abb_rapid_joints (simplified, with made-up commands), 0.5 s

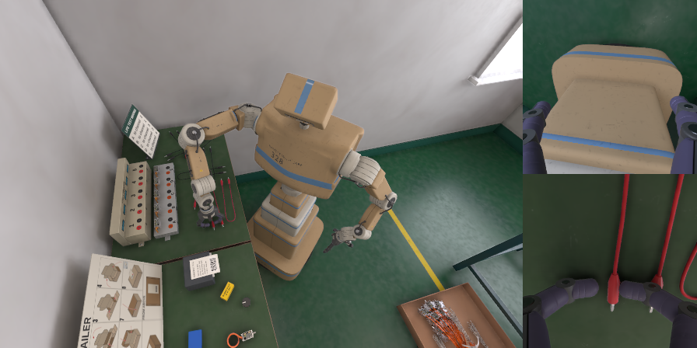R joints 104 19 -126 88 -55 11 15, 437 -201 800, 3 5 -100, -82 58 1, 19, tips 0 -19 130, 0 16 129. L joints -32 28 -8 84 -44 -37 -123, 26 315 501, -13 -23 -96, 99 7 -15, 126, tips 0 75 146, 0 -74 147. Torso joints 448. Base. Camera 740 268 1890, -51 -33 -80, -57 82 2
T_ROB_R: MoveAbsJ [103.6,18.6,-125.9,88.2,-55.0,11.3,15.4], v10, fine, tool0;
T_ROB_R: g_MoveTo 19.1;
T_ROB_R: Set_thumb [0.0,-19.3,130.0];
T_ROB_R: Set_index [0.0,16.5,129.2];
T_ROB_L: MoveAbsJ [-31.8,28.4,-7.7,84.1,-44.2,-36.9,-122.5], v10, fine, tool0;
T_ROB_L: g_MoveTo 126.1;
T_ROB_L: Set_thumb [0.0,74.5,146.0];
T_ROB_L: Set_index [0.0,-74.0,146.6];
Set_torso [448.1];
Set_base [0.0,0.0,0.0];

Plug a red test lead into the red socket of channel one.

T_ROB_R: MoveAbsJ [103.4,18.4,-126.0,88.7,-55.0,10.3,15.9], v10, fine, tool0;
T_ROB_R: g_MoveTo 10.4;
T_ROB_R: Set_thumb [0.0,-13.3,130.0];
T_ROB_R: Set_index [0.0,13.5,130.2];
T_ROB_L: MoveAbsJ [-31.9,28.4,-7.6,84.2,-44.2,-36.9,-122.4], v10, fine, tool0;
Set_base [0.1,0.0,0.0];
